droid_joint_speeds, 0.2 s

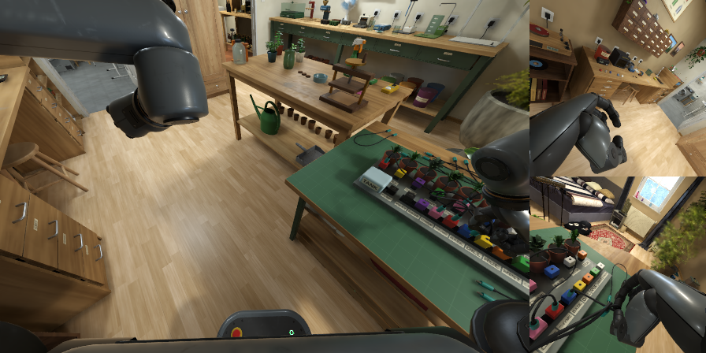R joints 61 130 -74 123 -94 98 -31, 287 -503 144, 11 -7 -99, -74 -67 -4, 0, tips 17 36 108, 24 50 109, 6 44 73, -13 40 65. L joints 138 75 -112 123 -107 104 21, 507 242 344, 90 19 -40, 31 -91 27, 5, tips 17 -31 108, 25 -61 109, 6 -44 75, -13 -40 66. Torso joints 513. Base. Head -1 47. Camera 130 -3 527, 68 -2 -74, -3 -100 0

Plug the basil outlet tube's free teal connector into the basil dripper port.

[-0.01, -0.11, 0.03, -0.04, 0.06, 0.10, 0.21, 1.00, 0.000, 0.000, 0.000, 0.000, 0.000, 0.000, 0.000, 0.000, -0.009, 0.000, 0.000, -0.009, 0.00, 0.00, 0.00, 0.00, 0.00, 0.00, 0.00, 0.95, 0.000, 0.000, 0.000, 0.000, 0.000, 0.000, 0.000, 0.000, 0.000, 0.000, 0.000, 0.000, 0.000, 0.000, 0.000, 0.00, 0.00, 0.00]
